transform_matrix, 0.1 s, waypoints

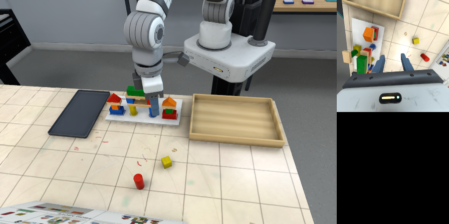R 583 169 155, -1 -1 -100, 54 84 -1, 45. Base. Camera 847 526 566, -47 -53 -71, -72 70 -4
matrix: -0.841 0.541 -0.005 0.583 0.541 0.841 -0.009 0.169 -0.001 -0.011 -1.000 0.155; gripper: 0.045
base: 0.000 0.000 0.000

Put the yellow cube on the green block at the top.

matrix: -0.903 0.430 -0.007 0.615 0.430 0.903 -0.010 0.233 0.002 -0.012 -1.000 0.123
base: 0.000 0.000 -0.001
